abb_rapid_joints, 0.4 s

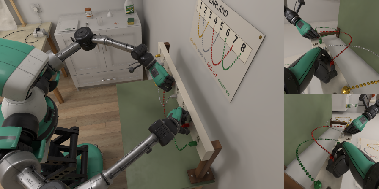R joints 124 49 -104 79 121 -42 -93, 706 -195 247, 79 -3 -62, -5 99 -13, 4, tips 20 33 106, 20 59 108, 7 45 62, -10 43 55, -22 42 51. L joints 123 31 -102 77 106 -38 -69, 708 43 247, 78 4 -62, 5 99 12, 4, tips 21 -33 106, 18 -59 108, 7 -46 63, -10 -43 55, -22 -42 51. Torso joints 171. Base. Camera 474 -562 869, 10 67 -73, 99 -17 -2
T_ROB_R: MoveAbsJ [124.0,48.9,-103.6,78.8,121.3,-42.5,-92.8], vmax, fine, tool0;
T_ROB_R: g_MoveTo 4.1;
T_ROB_R: Set_thumb [20.4,33.1,105.8];
T_ROB_R: Set_index [19.7,59.1,107.7];
T_ROB_R: Set_middle [6.7,45.2,62.0];
T_ROB_R: Set_ring [-9.9,43.0,55.3];
T_ROB_R: Set_little [-21.9,41.8,50.7];
T_ROB_L: MoveAbsJ [123.1,31.1,-102.3,77.3,106.1,-37.6,-68.6], vmax, fine, tool0;
T_ROB_L: g_MoveTo 4.3;
T_ROB_L: Set_thumb [20.7,-32.9,106.2];
T_ROB_L: Set_index [18.5,-58.9,107.5];
T_ROB_L: Set_middle [6.5,-45.6,62.9];
T_ROB_L: Set_ring [-9.9,-43.2,55.4];
T_ROB_L: Set_little [-22.0,-42.1,50.6];
Set_torso [170.7];
Set_base [0.0,0.0,0.0];

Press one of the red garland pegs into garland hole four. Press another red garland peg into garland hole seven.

T_ROB_R: MoveAbsJ [123.4,48.2,-103.2,77.4,121.6,-42.5,-93.5], vmax, fine, tool0;
T_ROB_R: g_MoveTo 0.0;
T_ROB_R: Set_thumb [20.5,34.1,105.3];
T_ROB_R: Set_index [20.0,57.7,107.2];
T_ROB_R: Set_middle [6.7,45.2,61.9];
T_ROB_R: Set_ring [-10.3,43.6,55.6];
T_ROB_R: Set_little [-22.2,41.8,51.0];
T_ROB_L: MoveAbsJ [122.6,30.7,-102.0,76.1,106.4,-37.6,-69.4], vmax, fine, tool0;
T_ROB_L: g_MoveTo 0.0;
T_ROB_L: Set_thumb [20.1,-33.9,105.8];
T_ROB_L: Set_index [18.4,-57.9,107.0];
T_ROB_L: Set_middle [6.6,-45.6,62.9];
T_ROB_L: Set_ring [-10.0,-43.4,55.1];
T_ROB_L: Set_little [-21.4,-41.4,51.0];
Set_base [0.1,0.0,0.0];
